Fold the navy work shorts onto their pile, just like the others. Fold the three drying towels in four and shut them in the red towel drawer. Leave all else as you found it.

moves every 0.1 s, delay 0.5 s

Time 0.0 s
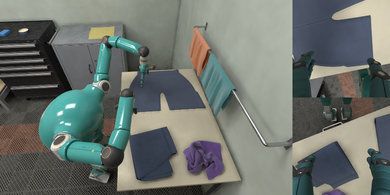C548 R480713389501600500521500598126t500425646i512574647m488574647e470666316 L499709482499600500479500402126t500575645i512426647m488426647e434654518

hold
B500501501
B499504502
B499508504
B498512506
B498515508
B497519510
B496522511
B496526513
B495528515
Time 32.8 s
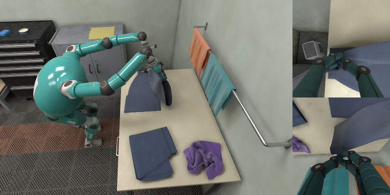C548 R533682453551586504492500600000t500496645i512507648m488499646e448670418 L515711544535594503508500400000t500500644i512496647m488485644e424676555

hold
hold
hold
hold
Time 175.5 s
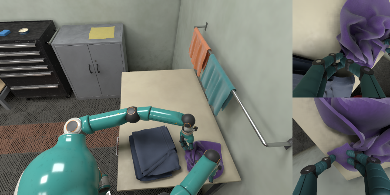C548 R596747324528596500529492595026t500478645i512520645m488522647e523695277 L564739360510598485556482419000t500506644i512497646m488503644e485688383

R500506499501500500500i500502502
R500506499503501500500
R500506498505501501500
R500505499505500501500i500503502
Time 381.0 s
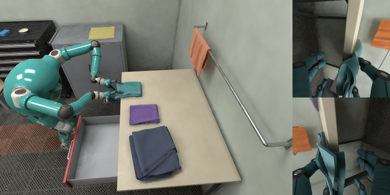C548 R448758482592529525471596498080t500451645i512548647m488547646e378710402 L444759511595529490529404503078t500548646i512452646m488453647e390694574

hold
hold
L501501501
Rt500502501
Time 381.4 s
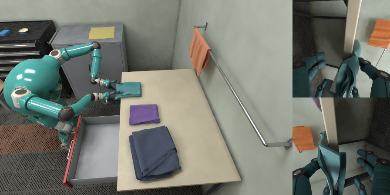C548 R448758482593525526474597498080t500451645i512548647m488547646e378711402 L444759511596526490526404502079t500549645i512452646m488453647e390695574

hold
L500500500t500500501
R500500500t500505500i500496500m500495500 Lt500495501i500505500m500503500
R500499500i500495500 L500498500m500504499
R500497500i500495500m500495500 L500497500500499501500i500505500
R500496500499500501500i500495500m500495500 L500497500500499502500i500505500m500505500
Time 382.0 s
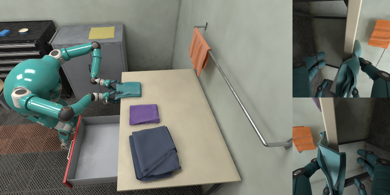C548 R447758482593525526474597498080t500451646i512548647m488547646e378711402 L444759511596526490526404502079t500549645i512452646m488453647e390695574

R501496500499500502500t500504500i500495500m500495500 L500497500500500502500t500497500i500505500m500505500
R501497500500500502500i500495500m500495500 L501496500i500505500m500505500
R500496500500500502500t500504500i500495500m500495500 L501496500499500502500t500496500i500505500m500505500
R500496500500500502500t500504500i500495500m500495500 L501496500t500495500i500505500m500505500
R501496500500500502500t500505500i500495500m500495500 L500496500500500502500t500495500i500505500m500505500
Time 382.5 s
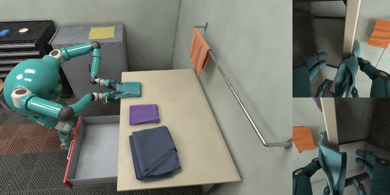C548 R447757482593526525474596498072t500453646i512542647m488542646e378710402 L444758511596527491528404502071t500546646i512458646m488457646e390694574

R501497500500500502500t500505500i500495500m500495500 L500497500500500503500t500495500i500505500m500505500
R501496500500500502500t500505500i500495500m500495500 L500496500500500503500t500495500i500505500m500505500
R501496500500500502500t500505500i500495500m500495500 L501496500500500502500t500495500i500505500m500505500
R500496500500500503500t500505500i500495500m500495500 L501496500500500503500t500495500i500505500m500505500
